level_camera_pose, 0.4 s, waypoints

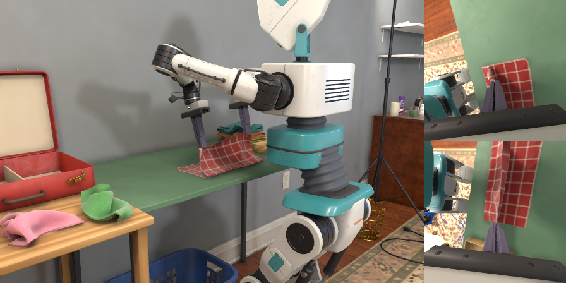R 155 298 1633, 15 96 -24, -68 27 67, 2. L -40 309 1420, 21 96 -18, -62 27 73, 2. Base. Camera 421, 0 20 98, 100 0 0
R539574658515596476432527567002 L490577605521596482438527573002 B500500500

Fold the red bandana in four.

R534579662518595476431530566000 L486581609522596480436529571000
